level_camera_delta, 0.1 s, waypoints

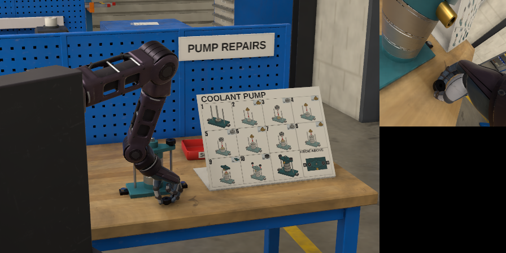R -68 695 1540, 0 100 0, 89 0 45, 22, tips 12 21 104, 20 56 105, 5 55 104, -9 36 47, -18 35 43. Base. Camera 712, 0 30 96, 100 0 0

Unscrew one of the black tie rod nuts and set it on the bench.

R500500500500500500505t500497500i499503500m500503500r501499500l500500500
